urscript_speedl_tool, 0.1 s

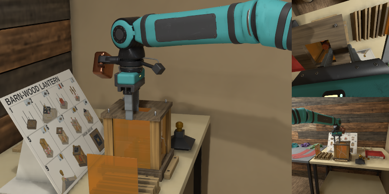R -43 328 1125, 0 100 0, -25 0 -97, 45. Camera 518, 0 24 97, 100 2 0

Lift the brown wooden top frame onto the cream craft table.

speedl(in_tool([0.000, 0.000, -0.056, 0.00, 0.00, 0.00]), a=5)
rq_move(185)
